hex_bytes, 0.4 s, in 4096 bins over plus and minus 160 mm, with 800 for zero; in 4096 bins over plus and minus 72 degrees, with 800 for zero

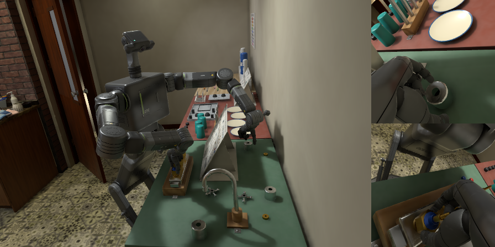R -120 640 1057, 0 100 0, -46 0 89, 19, tips 15 21 124, 15 66 125, 6 45 68, -10 40 59, -21 39 54. L 305 684 1369, 18 98 9, 46 0 -89, 40, tips 15 -9 124, 15 -85 125, 6 -44 74, -10 -40 66, -21 -39 60. Base. Camera 747, -4 36 93, 99 11 0

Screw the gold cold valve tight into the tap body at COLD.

8097F2805806805CDAF5D80080080080080080080080C7D97F580E7F37FD80C7F3800800800800800800945800800800800800800800800800800800800800800800800800800
